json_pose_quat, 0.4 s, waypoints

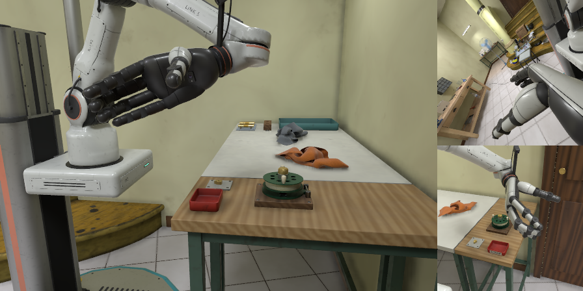R 379 -389 293, -19 -94 -28, -96 24 -16, 136, tips 21 -16 175, 30 148 177, 6 149 178, -18 150 173, -40 147 146. Base. Camera 594 -868 310, -15 96 -22, 99 15 -2
{"arm": {"position": [0.379, -0.389, 0.293], "rotation": [0.429, 0.454, -0.660, 0.418], "gripper": 0.136, "thumb": [0.021, -0.016, 0.175], "index": [0.030, 0.148, 0.177], "middle": [0.006, 0.149, 0.178], "ring": [-0.018, 0.150, 0.173], "little": [-0.040, 0.147, 0.146]}, "base": [0.000, 0.000, 0.000]}

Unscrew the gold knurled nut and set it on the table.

{"arm": {"position": [0.378, -0.390, 0.293], "rotation": [0.428, 0.454, -0.660, 0.418]}, "base": [0.032, 0.043, -0.001]}
